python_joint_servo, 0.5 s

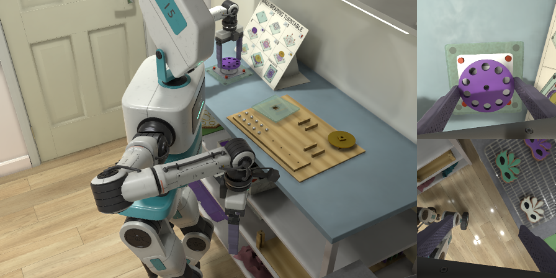R joints 6 110 11 119 116 -94 31, 323 -392 197, 0 0 -100, 0 -100 0, 128. L joints 97 116 -90 72 -94 95 -85, 131 752 63, 0 0 -100, 64 76 0, 104. Torso joints 359. Base. Camera 428 -1289 1194, -15 78 -61, 98 18 -2
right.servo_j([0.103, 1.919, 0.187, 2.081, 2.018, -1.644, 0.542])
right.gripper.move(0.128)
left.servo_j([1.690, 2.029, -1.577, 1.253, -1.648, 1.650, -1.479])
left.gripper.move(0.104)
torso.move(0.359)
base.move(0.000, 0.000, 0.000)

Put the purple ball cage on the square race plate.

right.servo_j([0.102, 1.918, 0.185, 2.083, 2.015, -1.642, 0.544])
left.servo_j([1.728, 2.034, -1.616, 1.261, -1.664, 1.642, -1.475])
left.gripper.move(0.094)
torso.move(0.360)
